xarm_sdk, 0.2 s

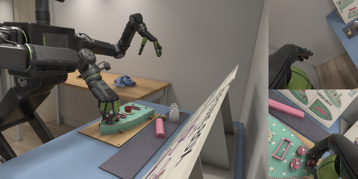R 491 -162 839, 0 0 -100, 98 -19 0, 13, tips 15 32 124, 25 59 125, 6 60 125, -10 43 56, -22 42 51. L 450 368 1045, 0 0 -100, -100 0 0, 96, tips 15 12 123, 21 -106 124, 4 -106 125, -13 -107 122, -28 -104 102. Base. Camera 809 -706 1104, -37 90 -24, 92 39 6
right.set_servo_cartesian([490.9, -162.2, 839.0, -179.7, 0.0, 79.3])
right.set_gripper_position(112)
right.move_thumb(14.7, 31.5, 123.7)
right.move_index(25.0, 58.8, 125.5)
right.move_middle(5.7, 59.5, 125.5)
right.move_ring(-10.3, 43.0, 56.0)
right.move_little(-22.1, 42.2, 50.6)
left.set_servo_cartesian([450.0, 368.4, 1045.3, 179.9, -0.1, -90.0])
left.set_gripper_position(850)
left.move_thumb(15.0, 12.0, 123.1)
left.move_index(21.1, -105.6, 124.2)
left.move_middle(4.0, -106.2, 125.3)
left.move_ring(-12.6, -106.9, 121.5)
left.move_little(-28.2, -104.4, 102.2)
base.move(0.0, 0.0, 0.0)

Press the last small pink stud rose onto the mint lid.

right.set_servo_cartesian([490.2, -162.2, 832.2, -179.6, 0.1, 79.3])
right.set_gripper_position(3)
right.move_thumb(17.6, 60.6, 110.9)
right.move_index(21.2, 43.2, 119.4)
right.move_middle(5.2, 44.6, 118.3)
right.move_ring(-10.6, 42.4, 55.9)
right.move_little(-21.5, 41.3, 51.0)
left.set_servo_cartesian([449.9, 368.4, 1045.3, 179.9, -0.1, -90.0])
base.move(0.0, -0.2, 0.0)
